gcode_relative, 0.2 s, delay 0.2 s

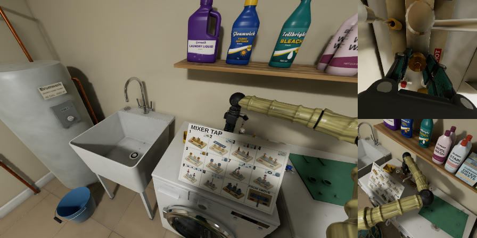R 749 -411 938, 0 0 -100, -74 67 0, 39. Base. Camera 138 -10 1476, 83 -9 -56, -11 -99 0

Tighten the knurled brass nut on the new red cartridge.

G91 G1 X0.0 Y0.0 Z0.0 A0.0 B-0.2 C-21.9 S29.7
